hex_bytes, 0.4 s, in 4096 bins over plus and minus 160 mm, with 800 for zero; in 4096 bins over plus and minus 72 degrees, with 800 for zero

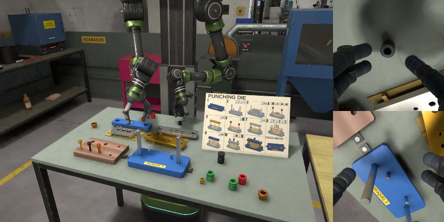R -143 478 1022, -1 100 1, 74 0 67, 81, tips 0 -49 146, 12 49 147, -12 48 147. L 67 604 1299, -5 100 7, 56 9 -83, 40, tips 0 29 146, 12 -28 146, -12 -28 146. Base. Camera 1540, -1 40 92, 100 2 0

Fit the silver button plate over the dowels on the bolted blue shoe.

BEF8EFA1980B8206C65BB8008008008008008008008008007FE7FC800800800800AE1800800800800800800800800800800800800
